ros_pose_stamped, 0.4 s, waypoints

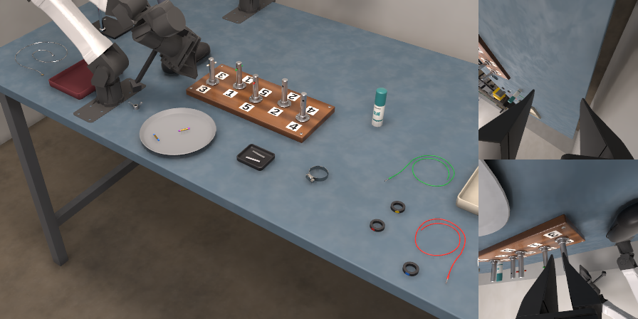R 229 -173 71, 27 71 -65, -94 35 0, 15. L 331 349 107, 44 -44 -78, 26 89 -36, 75. Camera 1127 -1141 905, -47 60 -65, 80 60 -3
right_pose: {position: {x: 0.2294, y: -0.1732, z: 0.0707}, orientation: {x: -0.517, y: 0.748, z: 0.237, w: 0.342}}
right_gripper: {position: 0.0152}
left_pose: {position: {x: 0.3310, y: 0.3486, z: 0.1072}, orientation: {x: 0.082, y: 0.940, z: -0.214, w: 0.252}}
left_gripper: {position: 0.0750}

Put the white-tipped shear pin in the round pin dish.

right_pose: {position: {x: 0.2311, y: -0.1407, z: 0.0702}, orientation: {x: -0.524, y: 0.742, z: 0.244, w: 0.340}}
